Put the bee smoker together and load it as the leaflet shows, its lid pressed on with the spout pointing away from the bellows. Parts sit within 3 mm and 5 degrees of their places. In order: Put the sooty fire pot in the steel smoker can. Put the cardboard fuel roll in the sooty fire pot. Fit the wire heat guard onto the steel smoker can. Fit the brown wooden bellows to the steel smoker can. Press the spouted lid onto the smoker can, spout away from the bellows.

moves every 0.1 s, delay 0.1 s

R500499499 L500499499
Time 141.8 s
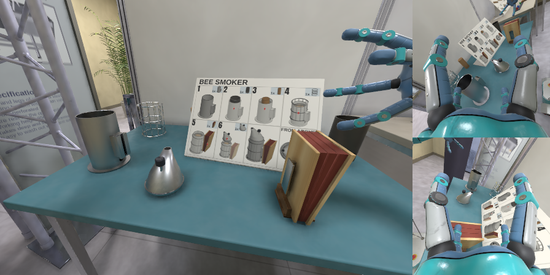C524 R558501314407510536537537585126t500427623i572500623m500572623r428500623e618531232 L405495308590514542544475414126t500573623i573500623m500427623r427500623e368527227 E509523

R500497499 L500497499
R500491499e502491499 L500491499e503497503
R500483500e503481499 L500483500e506491505
R500478500e503476499 L500478500e505485505
R500474499e504475500 L500474499e503482505
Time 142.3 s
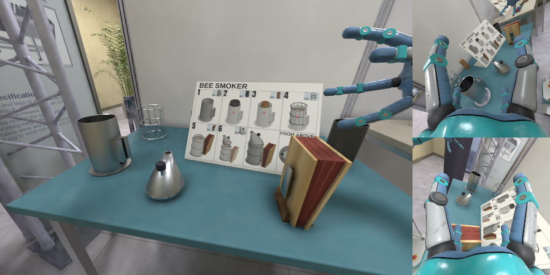C524 R558501314407510536537537585126t500427623i572500623m500572623r428500623e619530232 L405494308590514542544475414126t500573623i573500623m500427623r427500623e369529229 E509523

R500474499e503476500 L500475499e502482504
R500478499e501478500 L500478499e502482503
R500479500e501479500 L500478500e502482502
R500479500e501479499 L500478500e502482502
R500480499e501479499 L500480500e502482501
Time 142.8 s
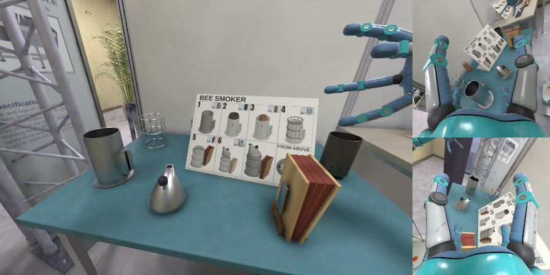C524 R558500314407510536537537585126t500427623i572500623m500572623r428500623e620529232 L405493308590514542544475414126t500573623i573500623m500427623r427500623e370530231 E509523

R500480499e501480499 L500480499e502482501
R500479499e501479499 L500479499e502482502
R500478500e501478499 L500479499e502482502
R500482500e500480498 L500482500e503483501
R500488499e499484497 L500487500e505487500
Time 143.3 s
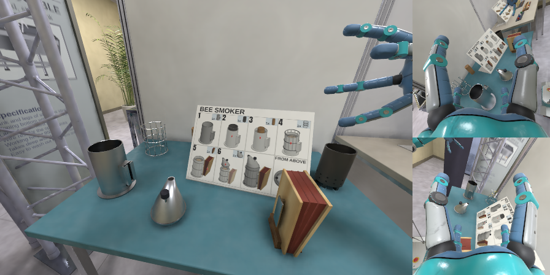C524 R558500314407510536537537585126t500427623i572500623m500572623r428500623e621528231 L405494308590514542544475414126t500573623i573500623m500427623r427500623e371531231 E509523

Re500492498
hold
R500498500
hold
L500498499
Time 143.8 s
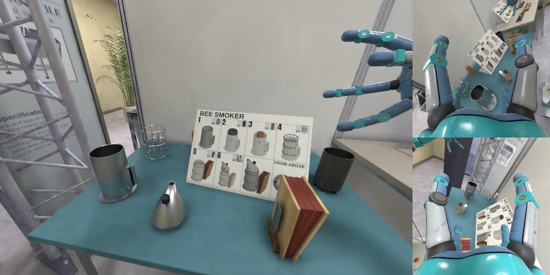C524 R558502314407510536537537585126t500427623i572500623m500572623r428500623e621528231 L405495308590514542544475414126t500573623i573500623m500427623r427500623e372532231 E509523

B500500501
B499500505
B498500514
B497500526
R499498498 L499498497 B495501536
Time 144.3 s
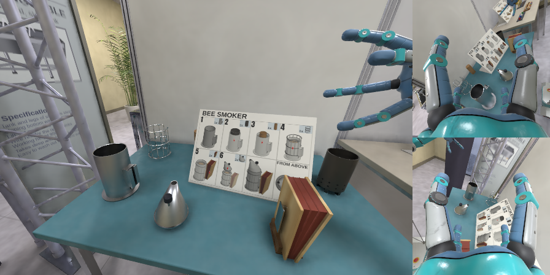C524 R558501314407510536537537585126t500427623i572500623m500572623r428500623e621528231 L405495308590514542544475414126t500573623i573500623m500427623r427500623e372532231 E509523

B494502543
R499499501 B493503552
L499499500 B492503561
B491504569
R500499499 B490506575
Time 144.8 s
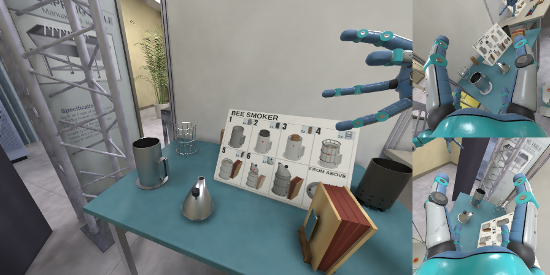C524 R557501314407510536537537585126t500427623i572500623m500572623r428500623e620528231 L405495308590514542544475414126t500573623i573500623m500427623r427500623e372532231 E509523

R499499500 L500499499 B489507582
B489509589
B490510595
B490512597
R500499500 L500499500 B490513598
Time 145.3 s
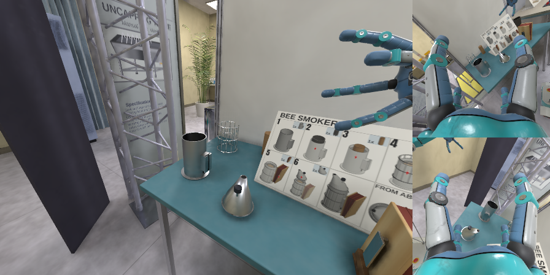C524 R557502314407510536537537585126t500427623i572500623m500572623r428500623e620528231 L405495308590514542544475414126t500573623i573500623m500427623r427500623e372532231 E509523

B491515599
B492517597
B493518593
B494519587
B495521576
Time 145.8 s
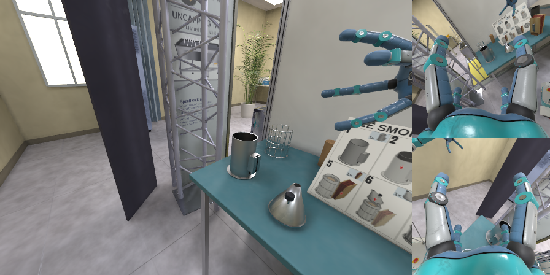C524 R557501314407510536537537585126t500427623i572500623m500572623r428500623e620529232 L405495308590514542544475414126t500573623i573500623m500427623r427500623e372532231 E509523

L500499501 B495523564
B495524555
B496525547
R501499499 L501498500 B497526537
R501499500 L501499501 B497528523
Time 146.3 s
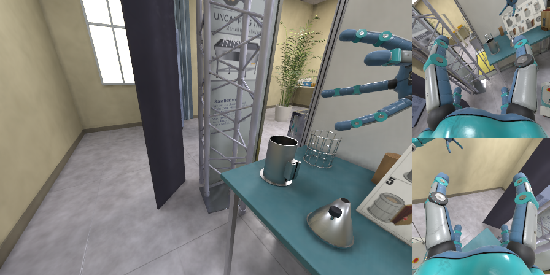C524 R557501314407510536537537585126t500427623i572500623m500572623r428500623e620529232 L405495308590514542544475414126t500573623i573500623m500427623r427500623e372532231 E509523

B498528511
L501498499
R500498497
hold
L500499500
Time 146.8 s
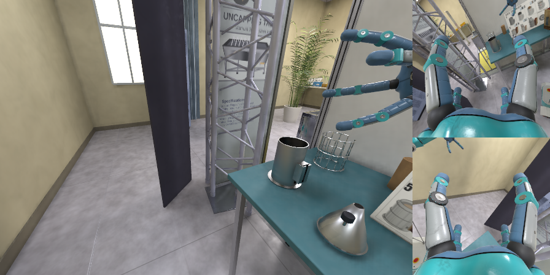C524 R557501314407510536537537585126t500427623i572500623m500572623r428500623e621528231 L405495308590514542544475414126t500573623i573500623m500427623r427500623e372532231 E509523

hold
hold
hold
B500500500 E494500
E475499
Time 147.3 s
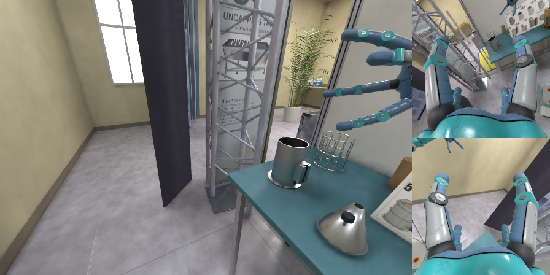C524 R557501314407510536537537585126t500427623i572500623m500572623r428500623e621528232 L405495308590514542544475414126t500573623i573500623m500427623r427500623e372532231 E509523

E446497
R499498499 L499499497 E413496
E384495
E364494
L500499500 E355493
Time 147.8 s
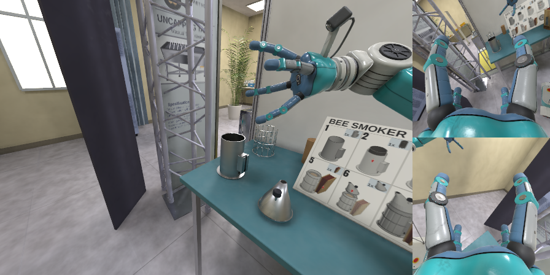C522 R510502330401510489493537593126t500427623i572500623m500572623r428500623e605529286 L378495254560514579579475444126t500573623i573500623m500427623r427500623e385532171 E481522

E357493
E371494
E395495
E428497
hold
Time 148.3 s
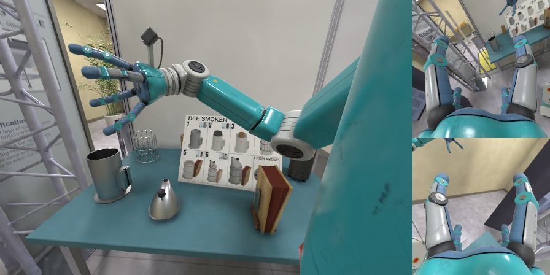C521 R445503315429510431438537569126t500427623i572500623m500572623r428500623e546530338 L387496174499514599597475504126t500573623i573500623m500427623r427500623e444533112 E443520

R501499500 L500498501
hold
hold
R501499500 L500499500
hold
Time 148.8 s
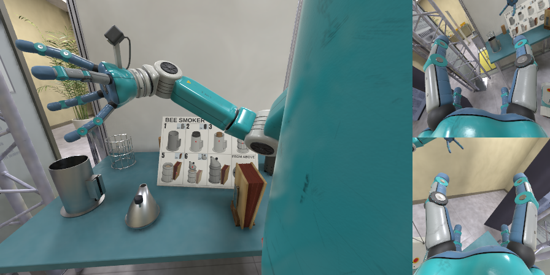C521 R440503312433510427434537565126t500427623i572500623m500572623r428500623e540530341 L390496168494514599596475510126t500573623i573500623m500427623r427500623e450533109 E440520

hold
Rt500504502i498500501m500498501r502500501
Rt500521507i490500504m500490504r510500504
Rt500549508i471500508m500471508r529500508
Rt500571498i452500507m500452507r548500507
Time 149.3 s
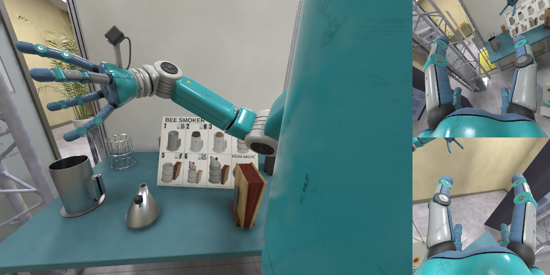C521 R440503312433510427434537565104t500446630i564500627m500564627r436500627e540530341 L390496168494514599596475510126t500573623i573500623m500427623r427500623e450533109 E440520

Rt500577480i453500503m500453503r547500503
Rt500553479i467500500m500467500r533500500
hold
Ri495500500m500495500r505500500
Ri497500500m500498500r503500500
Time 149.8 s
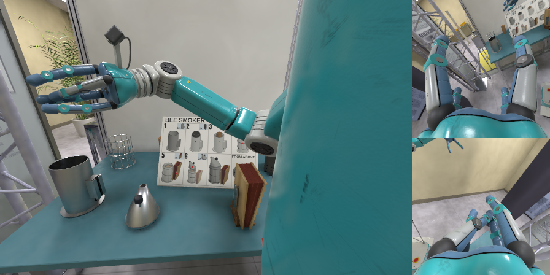C521 R440503312433510427434537565000t500518615i519500631m500524631r481500631e540530341 L390496168494514599596475510126t500573623i573500623m500427623r427500623e450533109 E440520

R503499501500500499500t500504497
R508499505500500496500m500495499
R518501511500501492500
R529502519499502487500
R539503526499503482500m500496499
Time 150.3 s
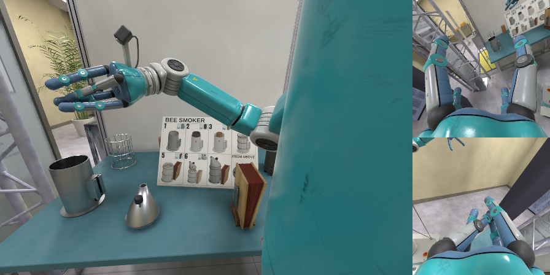C521 R448504317433518428440545566000t500519615i518500631m500524632r482500631e548526344 L390496168494514599596475510126t500573623i573500623m500427623r427500623e450533109 E440520

R546504530499504479500m500497499
R549505532499505477500
R550505532499506477500m500498500
R550505533499507477500m500497499
R550506533500508478500
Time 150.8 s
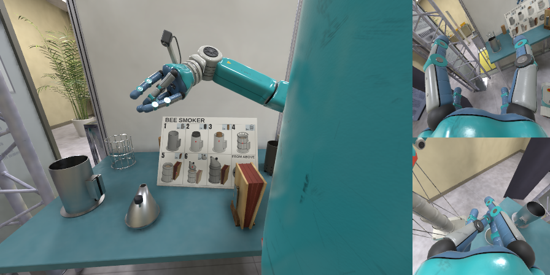C521 R474508334439544434472566570000t500519614i517500631m500525632r483500631e572509349 L390496168494514599596475510126t500573623i573500623m500427623r427500623e450533109 E440520

R550505533501509478500t500503497m500497499
R550505532501510478500m500497500
R549505532503511478500m500496500
R549505532507512477500t500505495
R546505530512514477500m500497499
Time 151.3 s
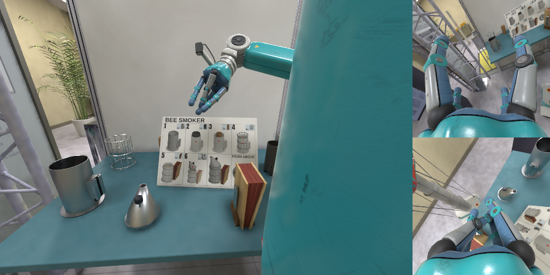C521 R502512352451570449516565574000t500519614i517500631m500525632r483500631e590491346 L390496168494514599596475510126t500573623i573500623m500427623r427500623e450533109 E440520

R541504526517514478500t500506495
R537504524520514479500t500506495
R535504523522515480500m500496499
R537504524522516481500t500503497m500495499
R542505527520518484500m500496499
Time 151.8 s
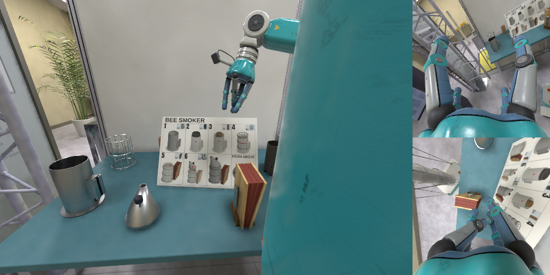C521 R524516367475597491557522579000t500521612i517500631m500525631r483500631e600482340 L390496168494514599596475510126t500573623i573500623m500427623r427500623e450533109 E440520

R547506530515519487500
R549506532509519491500
R549506533502519494500t500504496m500496500
R550507533496518497500
R550508533493518499500t500504496
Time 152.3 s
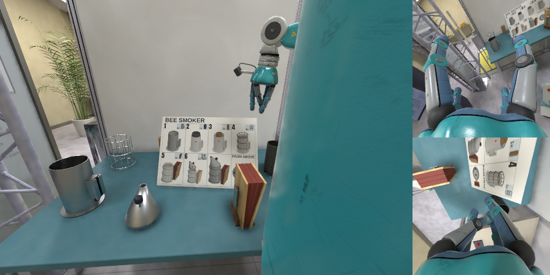C521 R551519385492599508583502555000t500521612i517500631m500526631r483500631e607485333 L390496168494514599596475510126t500573623i573500623m500427623r427500623e450533109 E440520

R549510533492518498500m500496499
R545518531494517498500t500505495
R539531526496514497500
R531541521498512497500t500503497
R523546516500509497500t500504495
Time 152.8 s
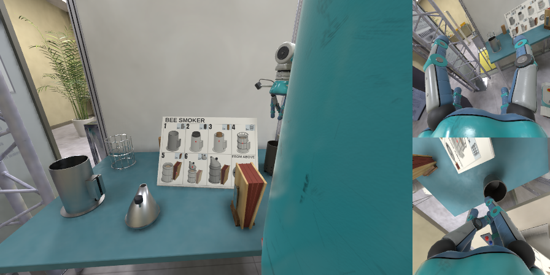C521 R574534401496600499596504528000t500521612i517500631m500526631r483500631e605486335 L390496168494514599596475510126t500573623i573500623m500427623r427500623e450533109 E440520

R518545512501506497500t500502498
R513538508501505498500
R509527506501504498500
R506517504
R504509502
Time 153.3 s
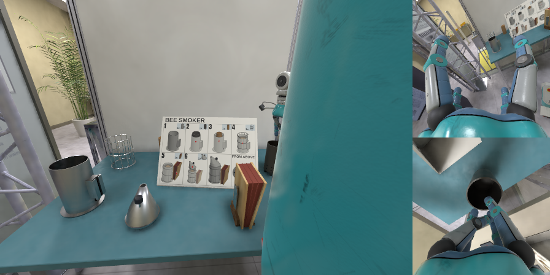C521 R581552405500600500598500519000t500521612i517500631m500525631r483500631e602492336 L390496168494514599596475510126t500573623i573500623m500427623r427500623e450533109 E440520

R502503500500501500500
R500499500
Rt500502498
hold
hold
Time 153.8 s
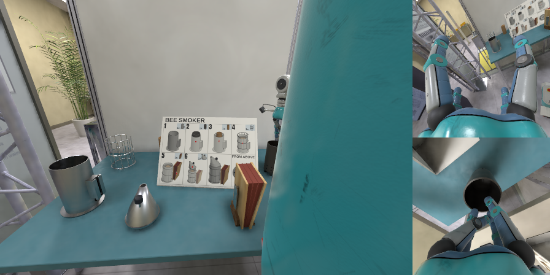C521 R582553405500600500598500518000t500521612i517500631m500525631r483500631e602493336 L390496168494514599596475510126t500573623i573500623m500427623r427500623e450533109 E440520

Rt500503497
hold
R500498500
hold
hold
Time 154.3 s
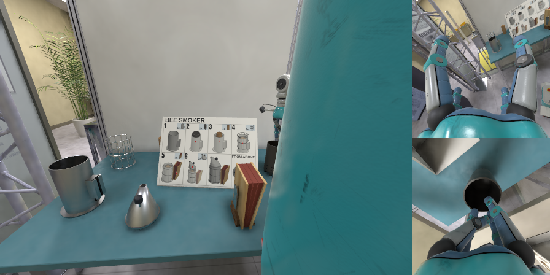C521 R581553405500600500598500518000t500521612i517500631m500525631r483500631e602493336 L390496168494514599596475510126t500573623i573500623m500427623r427500623e450533109 E440520

hold
R498505501500499500500
R496512502500499501500
R497521502
R498528501
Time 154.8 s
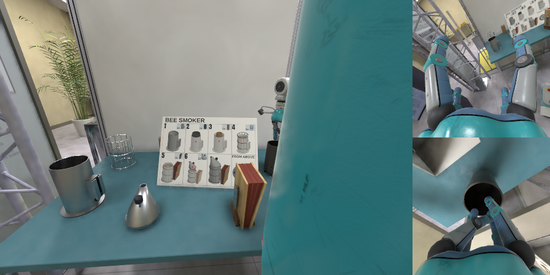C521 R580559406499600500598501519000t500521612i517500631m500525631r483500631e600496337 L390496168494514599596475510126t500573623i573500623m500427623r427500623e450533109 E440520

R499530500
R500528500
R500520499
R500512499
R501505500
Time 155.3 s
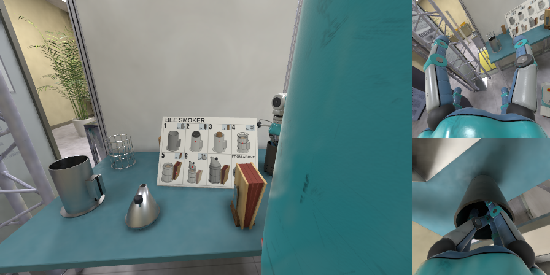C521 R580572406499600500598501519000t500521612i517500631m500525631r483500631e597502337 L390496168494514599596475510126t500573623i573500623m500427623r427500623e450533109 E440520

hold
R500499500t500502498
hold
Rt500500499i501500500m500495499r499500500
Rt500488508i509500501m500503500r491500501
Rt500462519i527500501m500522500r473500501
Rt500435519i544500497m500541496r456500497
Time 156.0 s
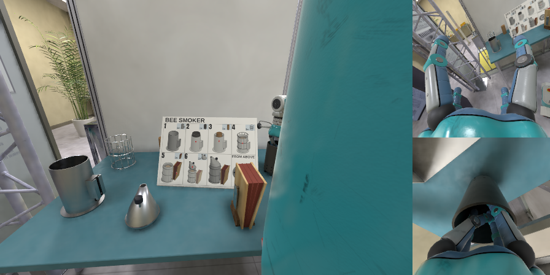C521 R580572406499600500598501519003t500509620i519500631m500525631r481500631e597503337 L390496168494514599596475510126t500573623i573500623m500427623r427500623e450533109 E440520

Rt500423506i549500494m500548492r451500494
Rt500439495
Rt500441493i551500494m500547491
Rt500434489i563500491m500557487r437500491
Rt500429484i574500485m500565481r427500485
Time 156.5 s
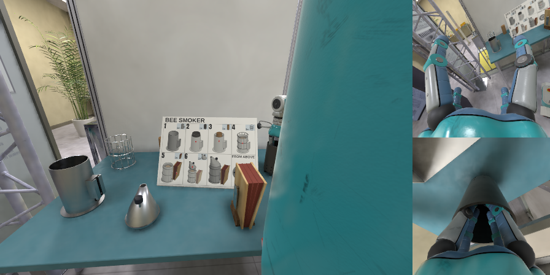C521 R580572406499600500598501519026t500487630i514500629m500526631r486500629e597503337 L390496168494514599596475510126t500573623i573500623m500427623r427500623e450533109 E440520

Rt500427486i580500480m500571475r420500480
Rt500424488i580500480m500569474
Rt500421489
Rt500420489
Rt500417490i580500479
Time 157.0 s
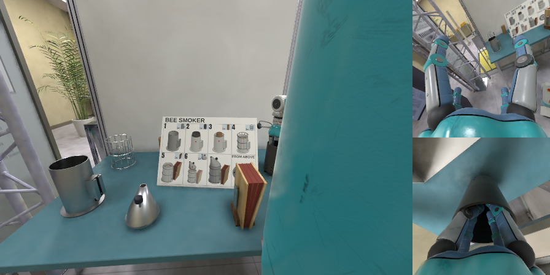C521 R580572406499600500598501519011t500500623i516500629m500524631r484500629e597503337 L390496168494514599596475510126t500573623i573500623m500427623r427500623e450533109 E440520

Rt500413491i579500479
Rt500410491
Rt500409490
Rt500409488m500574475
Rt500410486
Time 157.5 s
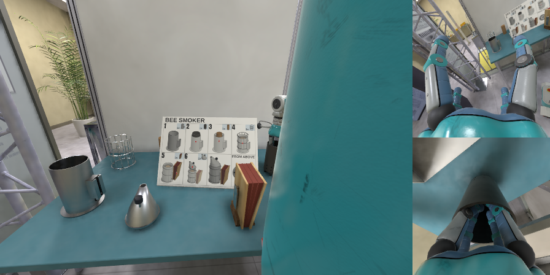C521 R580572406499600500598501519015t500497625i515500629m500525631r484500629e597503337 L390496168494514599596475510126t500573623i573500623m500427623r427500623e450533109 E440520

Rt500410485m500574474r422500480
hold
Rt500413483
Rm500571474
hold
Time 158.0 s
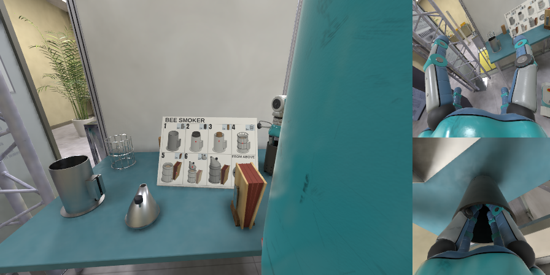C521 R580572406499600500598501519020t500493627i515500629m500526631r484500629e597503337 L390496168494514599596475510126t500573623i573500623m500427623r427500623e450533109 E440520

Rt500414483r423500480
hold
hold
hold
Rr419500481
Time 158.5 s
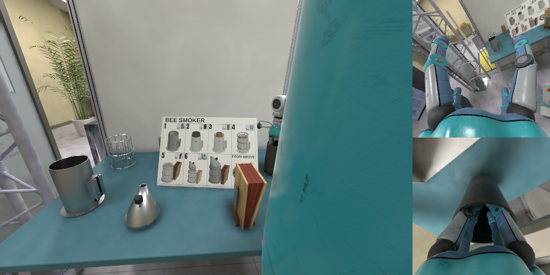C521 R580572406499600500598501519019t500494627i515500629m500526631r487500628e597503337 L390496168494514599596475510126t500573623i573500623m500427623r427500623e450533109 E440520

hold
hold
Rr419500480
Rt500414484
hold
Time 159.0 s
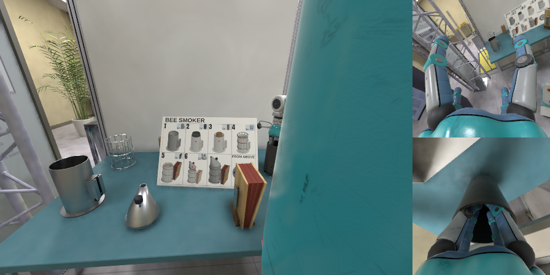C521 R580572406499600500598501519018t500494627i515500629m500526631r483500630e597503337 L390496168494514599596475510126t500573623i573500623m500427623r427500623e450533109 E440520

hold
Rr424500479
Rt500413483
Rt500412482r425500479
Rt500412483
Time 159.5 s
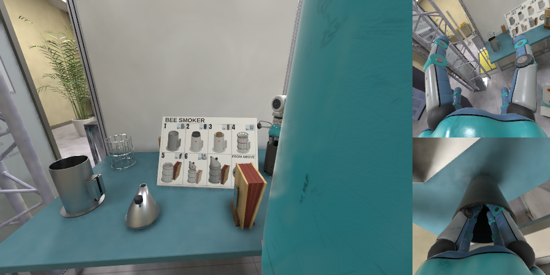C521 R580572406499600500598501519016t500496626i515500629m500525631r485500629e597503337 L390496168494514599596475510126t500573623i573500623m500427623r427500623e450533109 E440520

R500498500t500409482
R500493500t500408482
R500485499501500500500e505497498
R499472494t500409482r418500481
R496461489502500500500t500409482
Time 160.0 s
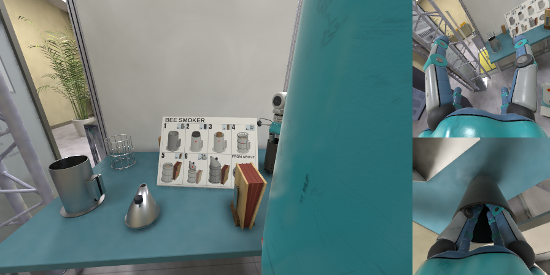C521 R580566405499600501598501519017t500495626i515500629m500525631r488500628e600500336 L390496168494514599596475510126t500573623i573500623m500427623r427500623e450533109 E440520

R493452483503499500500r417500480
R491448477504499500500e525477481
R489447473504499500500r418500479e523482479
R488448470504500500500
R487450469504500500500
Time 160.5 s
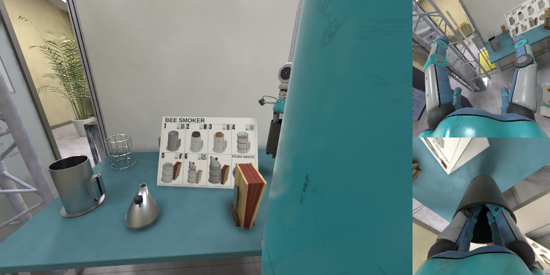C521 R574539392500600509598499521018t500494627i515500629m500525631r484500629e612488326 L390496168494514599596475510126t500573623i573500623m500427623r427500623e450533109 E440520

R486453467504499500500m500573474
R482463460505499500500
R476476455506499500500r421500478
R465487465507499500500
R453493481508498500500i580500479
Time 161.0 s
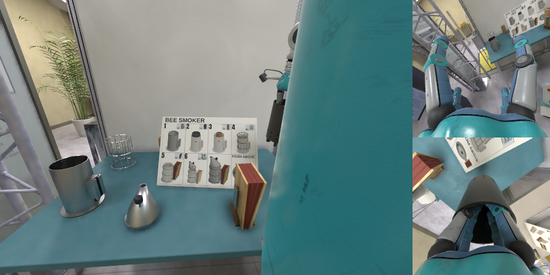C520 R562522372500598520597495522019t500494627i515500629m500527631r484500630e617486319 L390496168494514599596475510126t500573623i573500623m500427623r427500623e450533109 E440520

R444496494506498501500r421500479
R441496500503498502500r421500479
R441496498501498504500m500571474
R442496494500498505500r423500479
R443497488499498505500i581500479
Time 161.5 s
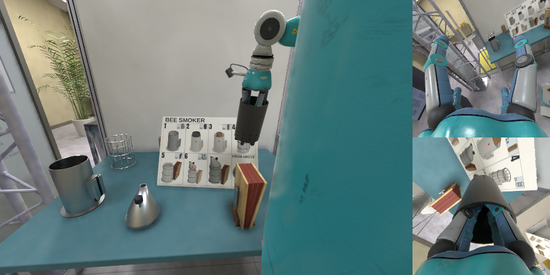C521 R530520369495596526597498526018t500494627i514500629m500525631r483500630e602477337 L390496168493514599596475510126t500573623i573500623m500427623r427500623e450533109 E440520

R444497482498498505500e464463525
R445497477497498506500i582500479e459457520
R447498473496498506500r422500480e455451514
R449497470496498505500
R451497467496498505500m500573474
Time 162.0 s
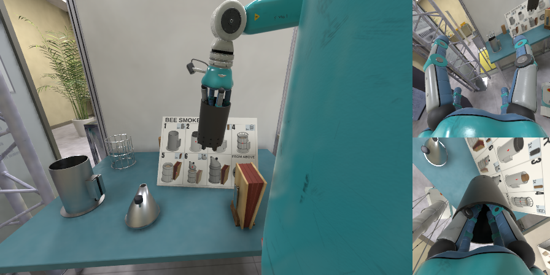C521 R500520356486597520595508529018t500494627i517500630m500525631r484500629e578451347 L390496168493514599596475510126t500573623i573500623m500427623r427500623e450533109 E440520

R453497463496498505500i578500478m500574474
R456498460496498505500
R459497457496498505500i577500479e451475491
R461497455496498504500r423500480e453481490
R465497455497498504500i577500479
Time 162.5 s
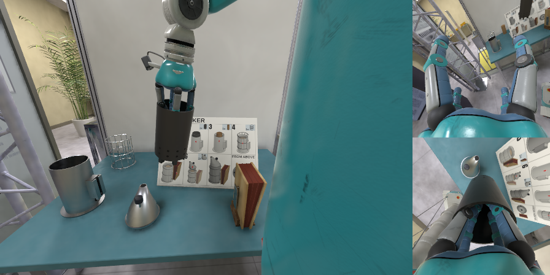C521 R476520334478597513593517531021t500494627i517500630m500529632r484500629e549433343 L390496168493514599596475510126t500573623i573500623m500427623r427500623e450533109 E440520

R469497456499498504500m500570473e460487486
R476497461499498504500m500569473e468497491
R482498469499498503500i579500481m500569474e479512504
R488498479500499502500i580500481e487519510
R493498488e493517510
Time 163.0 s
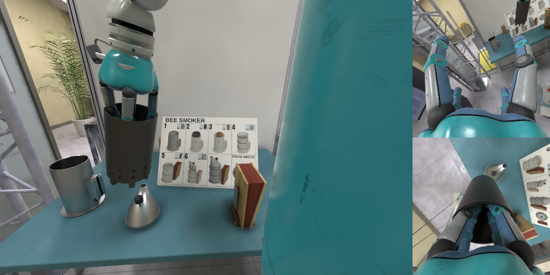C521 R463519315473596511592522534019t500494627i514500629m500526631r485500629e533434341 L390496168494514599596475510126t500573623i573500623m500427623r427500623e450533109 E440520

R497498494500499501500r421500480
R499498498i580500480
R501498500500500501500
Ri581500480
hold
